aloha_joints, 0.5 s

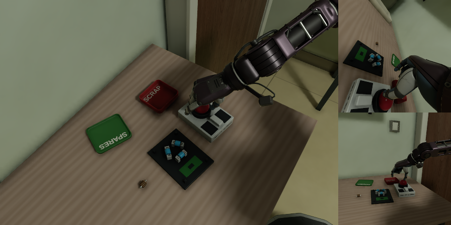R joints 95 68 -106 121 51 -41 32, 503 -198 99, 26 -8 -96, 79 59 17, 38, tips 12 5 104, 12 74 106, 5 36 63, -9 34 55, -18 33 50. Torso joints 590. Base. Camera 430 203 664, 21 -54 -82, -95 -31 -4
[1.663, 1.189, -1.848, 2.116, 0.892, -0.716, 0.554, 0.47, 0.012, 0.005, 0.104, 0.012, 0.074, 0.106, 0.005, 0.036, 0.063, -0.009, 0.034, 0.055, -0.018, 0.033, 0.050, 0.590, 0.000, 0.000, 0.000]

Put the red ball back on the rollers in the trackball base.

[1.756, 1.253, -1.931, 2.081, 1.136, -0.640, -0.051, 0.47, 0.012, 0.005, 0.104, 0.012, 0.074, 0.106, 0.005, 0.036, 0.063, -0.009, 0.034, 0.054, -0.018, 0.033, 0.050, 0.590, 0.000, 0.000, 0.000]
